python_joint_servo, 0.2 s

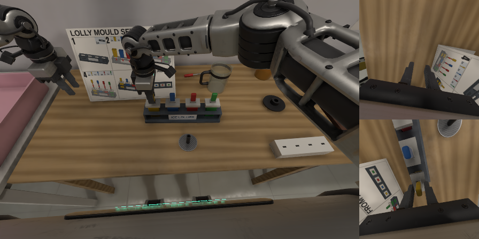R joints 89 -8 -108 59 -81 74 -21, 478 80 127, 1 0 -100, -100 6 -1, 26. L joints 90 56 -97 81 -89 82 -68, 500 356 171, 0 0 -100, 100 -5 0, 28. Torso joints 428. Base. Head -4 57. Camera 110 -4 528, 54 -3 -84, -6 -100 0
right.servo_j([1.557, -0.135, -1.888, 1.023, -1.422, 1.296, -0.369])
right.gripper.move(0.026)
left.servo_j([1.562, 0.978, -1.698, 1.411, -1.550, 1.435, -1.191])
left.gripper.move(0.028)
torso.move(0.428)
base.move(0.000, 0.000, 0.000)
head.move(-0.064, 0.994)

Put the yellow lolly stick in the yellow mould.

right.servo_j([1.561, -0.134, -1.886, 1.025, -1.420, 1.299, -0.368])
